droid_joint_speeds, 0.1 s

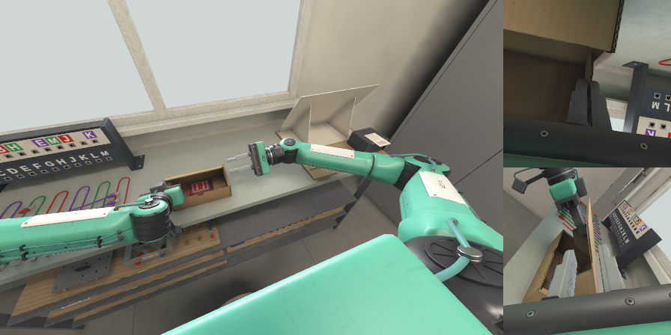R joints 57 58 -71 110 159 -37 36, 532 -104 959, 5 100 -6, 61 2 79, 26. L joints 81 39 -103 132 11 -90 102, 562 116 905, 88 -2 -47, 0 100 -3, 2. Torso joints 562. Base. Head -20 45. Camera 131 -29 1355, 66 -24 -71, -34 -94 0

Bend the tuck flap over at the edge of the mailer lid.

[-0.23, -0.27, 0.28, -0.02, -0.32, 0.08, 0.33, 0.76, 0.00, 0.00, 0.00, 0.00, 0.00, 0.00, 0.00, 0.97, -0.001, 0.000, 0.000, 0.00, 0.00, 0.00]
